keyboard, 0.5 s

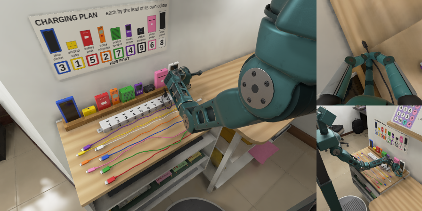R 170 574 825, 30 81 51, -42 59 -69, 0, tips 0 -5 154, 7 4 154, -7 4 154. Base. Camera 592, 1 67 74, 100 -1 0

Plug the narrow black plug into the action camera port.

> a4 r15 s11
